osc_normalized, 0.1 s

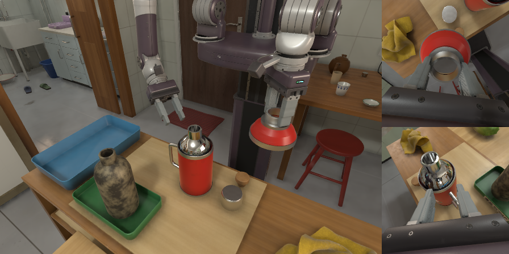R 433 -107 245, 36 69 -63, 88 -47 -1, 42. L 391 188 329, 0 0 -100, -69 -72 0, 53. Base. Camera 902 267 627, -68 -45 -57, -54 84 -2

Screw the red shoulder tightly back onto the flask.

[0.001, -0.091, -0.092, -0.011, 0.009, 0.053, 0.10, 0.000, 0.000, 0.000, 0.000, 0.000, 0.000, 0.07, 0.000, 0.000, 0.000]
